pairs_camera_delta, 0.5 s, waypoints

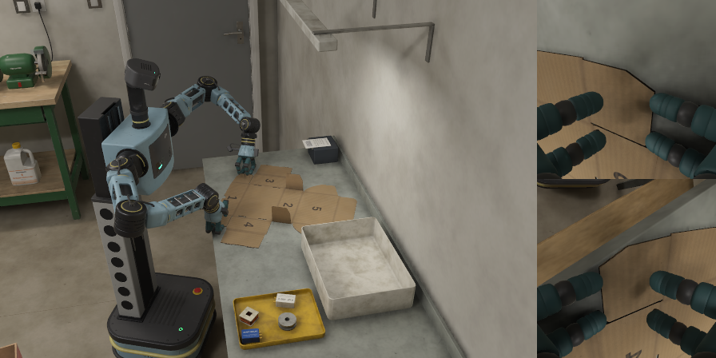R -183 162 2033, 14 48 87, 20 -87 44, 33, tips 19 -24 109, 19 24 109, -19 24 109, -19 -24 109. L -102 -11 2304, -10 99 6, 23 -3 97, 33, tips 19 24 108, 19 -25 109, -19 -25 110, -19 24 109. Base. Camera 1222, -2 -85 -53

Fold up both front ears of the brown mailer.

R: position x=+4 y=-34 z=-4 rotation rx=+0.2 ry=+0.1 rz=+0.0 grip=+1 thumb thumb_x=+0 thumb_y=-1 thumb_z=+1 index index_x=+0 index_y=+0 index_z=+0 middle middle_x=+0 middle_y=+0 middle_z=+0 ring ring_x=+0 ring_y=-2 ring_z=+1 | L: position x=-4 y=-18 z=-28 rotation rx=-0.2 ry=-0.1 rz=+0.1 grip=+1 thumb thumb_x=+0 thumb_y=+2 thumb_z=+1 index index_x=+0 index_y=+0 index_z=+0 middle middle_x=+0 middle_y=+0 middle_z=+0 ring ring_x=+0 ring_y=+2 ring_z=+1 | base forward=+0 left=+0 turn_left=+0.0
